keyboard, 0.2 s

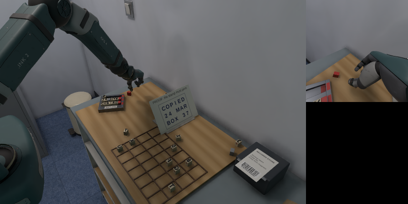R -126 569 933, -16 96 23, 71 -5 71, 16, tips 16 25 125, 15 69 126, 6 43 74. Base. Camera 655, -4 58 81, 100 6 0

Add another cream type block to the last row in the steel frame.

> d51 f3 s10 i6 e14 j7
